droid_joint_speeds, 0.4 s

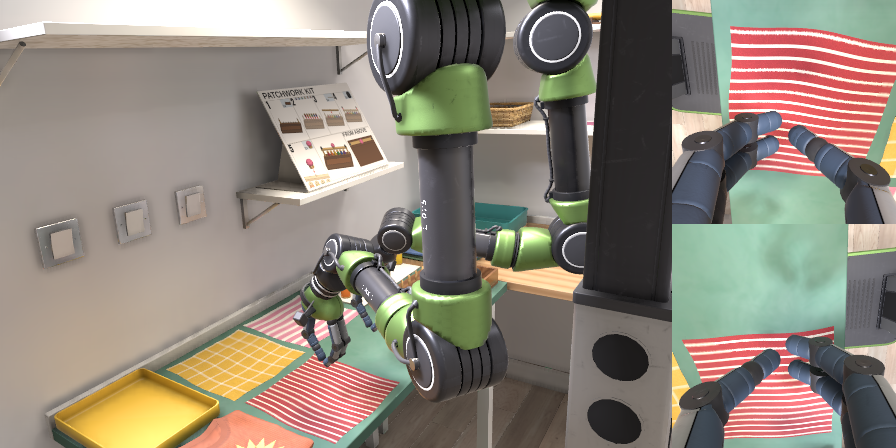R joints -23 -16 115 -17 -63 -154, 408 -110 121, 0 0 -100, -100 1 0, 5, tips 0 -12 146, 12 10 147, -12 10 147. L joints -32 -12 112 -22 -66 -145, 409 61 121, 0 -1 -100, 100 0 0, 6, tips 0 12 146, 12 -10 146, -12 -11 147. Torso joints 735. Base. Camera -213 800 670, 59 -76 -28, -80 -60 -6

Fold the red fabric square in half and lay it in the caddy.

[0.00, 0.00, 0.00, 0.00, 0.00, 0.00, 0.96, 0.000, 0.000, 0.000, 0.000, 0.000, 0.000, 0.000, 0.000, 0.000, 0.01, 0.00, 0.00, 0.00, 0.00, 0.00, 0.95, 0.000, 0.000, 0.000, 0.000, 0.000, 0.000, 0.000, 0.000, 0.000, 0.000, 0.000, 0.033, 0.000]
